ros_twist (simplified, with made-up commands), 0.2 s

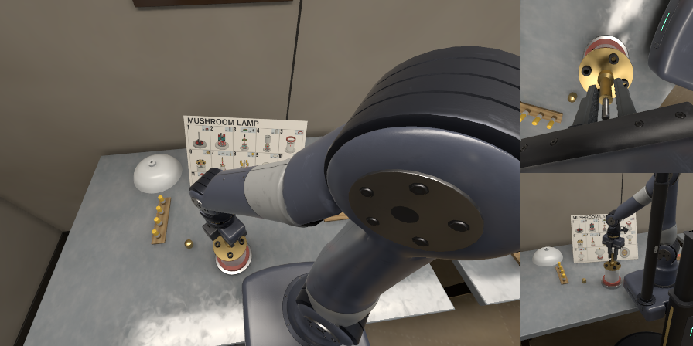R 245 202 178, 0 0 -100, -79 -61 0, 24. Base. Head -7 53. Camera 14 145 750, 60 -7 -80, -12 -99 0

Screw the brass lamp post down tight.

twist: {linear: {x: 0.000, y: 0.000, z: 0.004}, angular: {x: 0.00, y: 0.05, z: 1.57}}
gripper: {position: 0.024}
cmd_vel: {linear: {x: 0.000, y: 0.000}, angular: {z: 0.00}}
head: {pan: 0.00, tilt: 0.00}
